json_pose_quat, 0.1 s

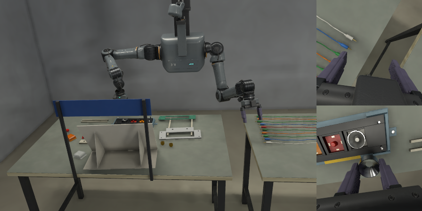R 272 -459 102, 0 0 -100, 0 -100 0, 42. L 553 434 150, 39 15 -91, 34 -94 0, 94. Base. Camera 2129 103 958, -90 -14 -40, -12 99 -7
{"right": {"position": [0.272, -0.459, 0.102], "rotation": [0.001, 1.000, 0.002, -0.001], "gripper": 0.042}, "left": {"position": [0.553, 0.434, 0.150], "rotation": [0.038, -0.962, -0.171, -0.212], "gripper": 0.094}, "base": [0.000, 0.000, 0.000]}

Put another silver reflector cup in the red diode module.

{"right": {"position": [0.300, -0.408, 0.100], "rotation": [0.000, 1.000, 0.002, -0.002], "gripper": 0.034}, "left": {"position": [0.553, 0.435, 0.150]}}
